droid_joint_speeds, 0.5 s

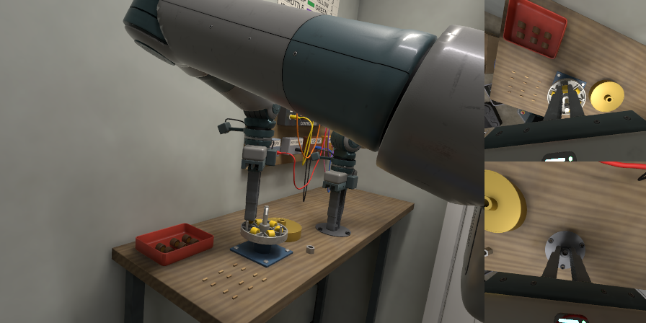R joints 100 69 -111 125 -94 78 -122, 466 -374 16, 0 0 -100, -3 -100 0, 24. L joints 108 6 -109 95 107 -72 112, 554 -68 91, 0 0 -100, 48 -88 0, 14. Torso joints 573. Base. Camera 125 545 349, 60 -78 -18, -78 -62 9

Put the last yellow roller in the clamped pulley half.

[0.00, 0.00, 0.00, 0.00, 0.00, 0.00, 0.00, 1.00, -0.04, -0.01, -0.03, 0.01, -0.05, 0.03, 0.03, 0.91, 0.000, 0.000, 0.000, 0.000]
